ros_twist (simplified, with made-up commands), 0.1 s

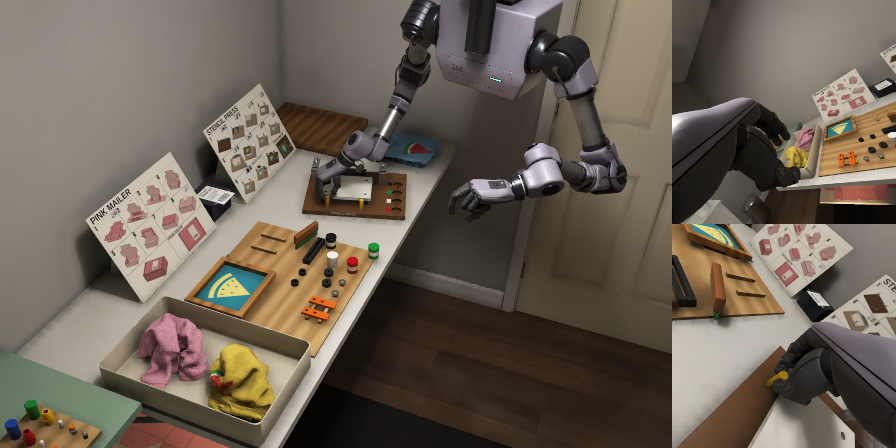R 184 -459 61, 4 -2 -100, 74 -67 4, 5, tips 15 36 124, 21 57 125, 5 55 125, -12 42 56, -28 40 51. L 434 181 411, 35 -41 -84, -54 65 -54, 40, tips 15 -19 124, 23 -74 126, 5 -74 125, -11 -40 66, -27 -38 59. Base. Camera 1801 848 1450, -64 -50 -59, -62 78 1

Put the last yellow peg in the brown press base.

right_twist: {linear: {x: -0.003, y: -0.005, z: -0.026}, angular: {x: 0.00, y: 0.00, z: 0.00}}
right_gripper: {position: 0.000}
right_thumb: {thumb_x: 0.000, thumb_y: 0.000, thumb_z: 0.000}
right_index: {index_x: 0.000, index_y: 0.000, index_z: 0.000}
right_middle: {middle_x: 0.000, middle_y: 0.000, middle_z: 0.000}
right_ring: {ring_x: 0.000, ring_y: 0.000, ring_z: 0.000}
right_little: {little_x: 0.000, little_y: 0.000, little_z: 0.000}
left_twist: {linear: {x: 0.000, y: 0.000, z: 0.000}, angular: {x: 0.00, y: 0.00, z: 0.00}}
left_gripper: {position: 0.040}
left_thumb: {thumb_x: 0.000, thumb_y: 0.000, thumb_z: 0.000}
left_index: {index_x: 0.000, index_y: 0.000, index_z: 0.000}
left_middle: {middle_x: 0.000, middle_y: 0.000, middle_z: 0.000}
left_ring: {ring_x: 0.000, ring_y: 0.000, ring_z: 0.000}
left_little: {little_x: 0.000, little_y: 0.000, little_z: 0.000}
cmd_vel: {linear: {x: 0.000, y: 0.000}, angular: {z: 0.00}}
